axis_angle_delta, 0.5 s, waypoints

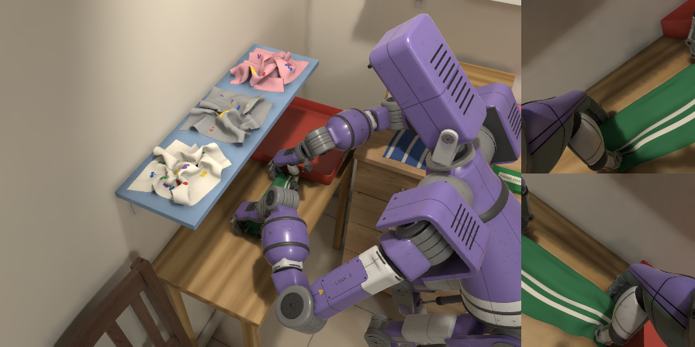R 558 -57 17, 1 0 -100, 100 8 1, 46, tips 15 18 124, 21 78 125, 4 80 125, -13 77 122. L 544 154 15, 0 0 -100, -100 -8 0, 45, tips 15 -19 124, 21 -77 125, 4 -80 125, -13 -77 122. Base. Camera 36 838 1168, 38 -56 -73, -85 -53 -4

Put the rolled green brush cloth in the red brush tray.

right gripper: 2.1; thumb: 0.1 1.4 -0.1; index: 0.0 -1.1 -0.1; middle: 0.0 -1.0 -0.1; ring: 0.0 -0.9 0.0
left position: 0.0 -0.1 0.0; gripper: 2.2; thumb: 0.1 -1.2 -0.1; index: 0.0 1.0 -0.1; middle: 0.0 0.9 -0.1; ring: 0.0 1.0 0.0
base: 0.0 0.0 0.0
